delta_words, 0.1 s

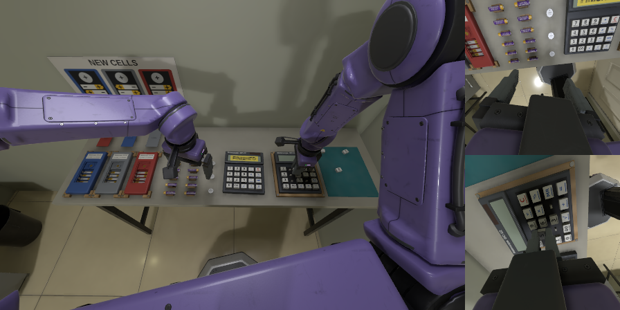R 234 587 338, 1 100 0, -9 0 -100, 15. L -117 467 270, 0 100 0, 95 0 -31, 94. Base. Camera 649, 0 83 56, 100 0 0

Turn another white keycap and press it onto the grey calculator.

R left 12 down 9 near 6 ccw 4 close 15 L right 1
